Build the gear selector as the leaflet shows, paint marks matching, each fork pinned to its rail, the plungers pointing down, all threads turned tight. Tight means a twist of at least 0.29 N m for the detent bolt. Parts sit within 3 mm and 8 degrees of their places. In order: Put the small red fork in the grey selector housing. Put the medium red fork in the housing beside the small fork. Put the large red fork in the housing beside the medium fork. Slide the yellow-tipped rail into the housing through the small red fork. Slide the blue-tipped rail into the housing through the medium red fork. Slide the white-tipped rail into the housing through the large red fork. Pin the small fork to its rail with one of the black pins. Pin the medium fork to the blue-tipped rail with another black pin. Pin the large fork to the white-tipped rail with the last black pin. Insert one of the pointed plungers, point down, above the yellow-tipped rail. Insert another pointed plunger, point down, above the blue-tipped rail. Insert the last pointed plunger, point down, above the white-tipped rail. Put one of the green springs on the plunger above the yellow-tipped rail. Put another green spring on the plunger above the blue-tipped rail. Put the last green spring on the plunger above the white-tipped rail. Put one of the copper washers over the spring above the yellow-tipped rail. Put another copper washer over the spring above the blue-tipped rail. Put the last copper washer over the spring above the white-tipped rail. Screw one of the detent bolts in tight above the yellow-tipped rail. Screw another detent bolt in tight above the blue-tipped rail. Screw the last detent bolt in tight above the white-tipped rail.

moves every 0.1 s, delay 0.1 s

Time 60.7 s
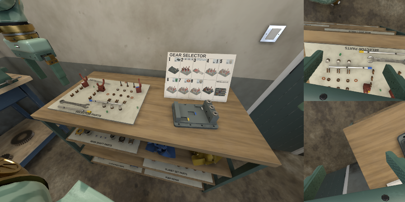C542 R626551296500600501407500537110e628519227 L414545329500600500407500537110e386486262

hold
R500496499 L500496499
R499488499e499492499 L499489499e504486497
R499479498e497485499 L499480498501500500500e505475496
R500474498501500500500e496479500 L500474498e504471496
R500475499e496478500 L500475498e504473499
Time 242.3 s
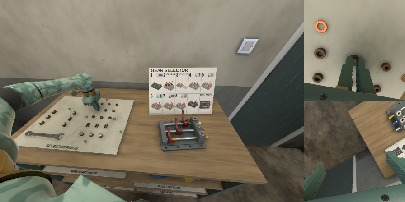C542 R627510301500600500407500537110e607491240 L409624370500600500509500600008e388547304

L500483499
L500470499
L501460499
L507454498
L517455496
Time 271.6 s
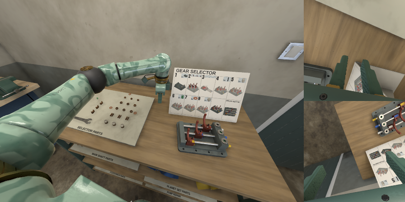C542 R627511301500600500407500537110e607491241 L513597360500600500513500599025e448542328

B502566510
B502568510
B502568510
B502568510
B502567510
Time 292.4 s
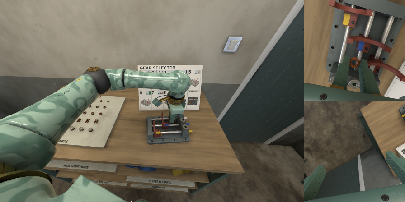C542 R627510301500600500407500537110e607490240 L531602326500600499493501600019e461543326

L536510489
L519517494500501499500
L507514498
L501505500
hold
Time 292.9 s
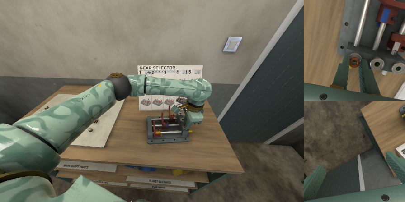C542 R627510301500600500407500537110e607490240 L544607322501600499494501600019e471546322

hold
L499501500
L499503501
L499504501
hold
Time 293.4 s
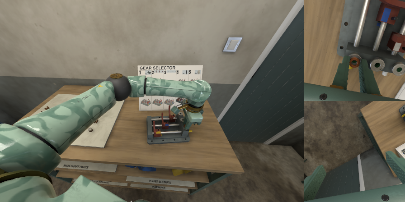C542 R627510301500600500407500537110e607490240 L544608323501600499494501600019e471547322

L500501499
hold
hold
hold
L499499500500500500510
L499499500500500500508
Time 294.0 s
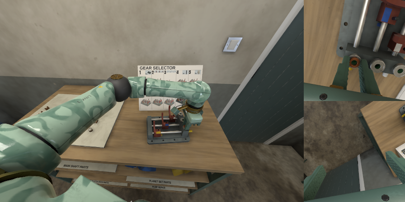C542 R627510301500600500407500537110e607490240 L544608323501600499494501600027e471548322

hold
hold
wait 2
L500487499
L497476501500500500509
L481478508
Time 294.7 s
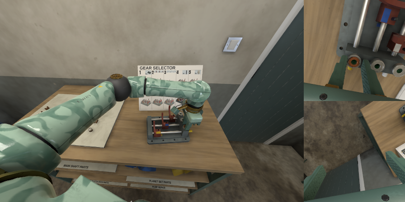C542 R627510301500600500407500537110e607490240 L544607323501600499494501600027e471546322

L463488516500499500500
L452494522500498500500
L449497523
L449498523500499500500
L450499522500498501500
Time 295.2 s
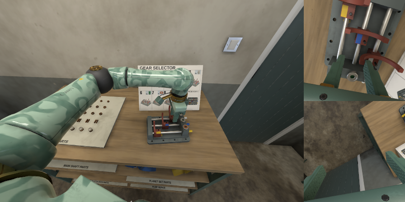C542 R627510301500600500407500537110e607490240 L524600333502600500492500600036e447542328

L449499523499498501500
L449499523
L449499523500499501500
L450499522500498501500
L451498522500498500500
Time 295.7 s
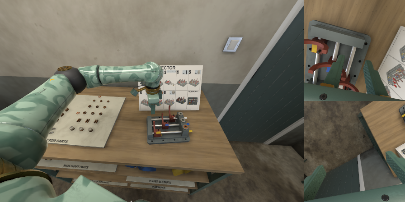C542 R627510301500600500407500537110e607490240 L497599345501600500490500599036e424542325

L450498523500498500500
L450499523
L450499522500498501500
L450498522
L450498523500498500500
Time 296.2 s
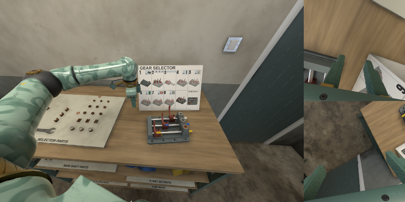C542 R627510301500600500407500537110e607490240 L470599358501600500486500599036e407543319

L451498523500498500500
L451498522
L451498522500498500500
L451498523
L451498523501498501500
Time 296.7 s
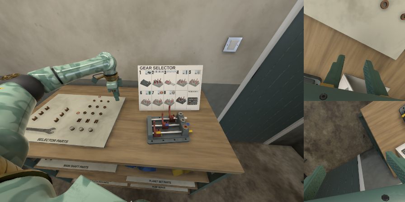C542 R627510301500600500407500537110e607490240 L444598371501600499483501599036e398543313

L451498523501498501500
L450498522
L453498522501499500500
L461499518501498500500
L471499514
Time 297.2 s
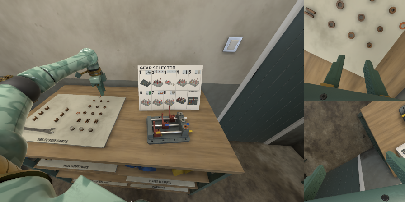C542 R627510301500600500407500537110e607490240 L418597383501600500481500598036e398543313

L485499508
L496498503
hold
hold
hold
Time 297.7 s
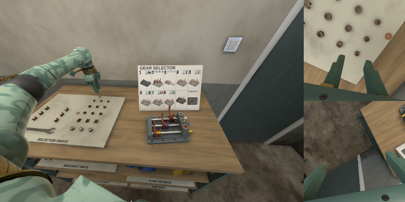C542 R627510301500600500407500537110e607490240 L413597386501600500480500598036e400543314

hold
hold
L501500499
hold
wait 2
B499501499
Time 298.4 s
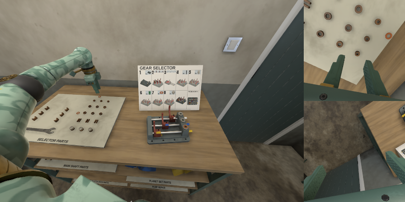C542 R627510301500600500407500537110e607490240 L413597386501600500480500598036e399543314

L500499500 B497505496
B495512492
B492518487
B489524483
B486530480
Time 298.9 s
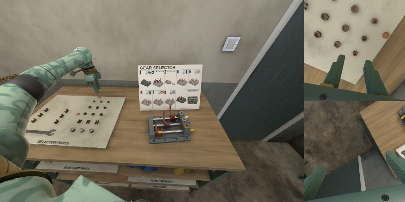C542 R627510301500600500407500537110e607490240 L413597386500600500480500598036e399543314

B485534477
B483538474
B482541472
B481543470
B480544470
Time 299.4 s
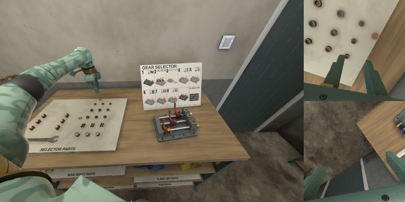C542 R627510301500600500407500537110e607490240 L413597386501600500480500598036e400543314

B480545469
B480544470
B481542471
B482539473
B484536476
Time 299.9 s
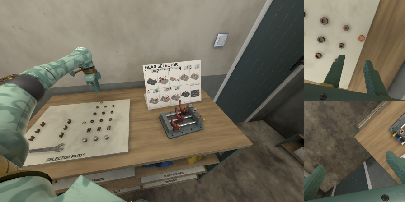C542 R627510301500600500407500537110e607490240 L413597386501600500480500598036e400543314

B486531479
B488526482
B491520486
B494514490
B496508495
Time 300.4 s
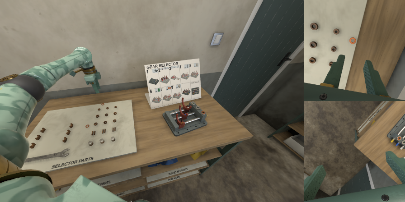C542 R627510301500600500407500537110e608490240 L413597386501600500480500598036e400543314

hold
hold
hold
hold
hold
